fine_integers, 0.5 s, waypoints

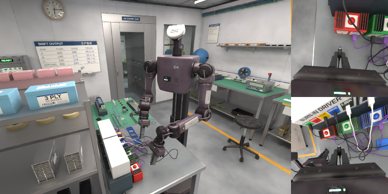R 454 -54 189, 37 11 -92, -58 -75 -32, 12. L 509 73 78, 29 -12 -95, -48 -88 -3, 12. Base. Camera 1085 433 790, -76 -54 -36, -57 82 -2
45377,-5394,18945,-26968,9762,-4566,1189,50916,7278,7795,29611,-7660,4829,1188,0,0,0

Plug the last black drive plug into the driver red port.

51761,-7653,20419,-27949,7372,-5549,0,54157,4833,3328,29575,-7609,3844,0,0,12,-3
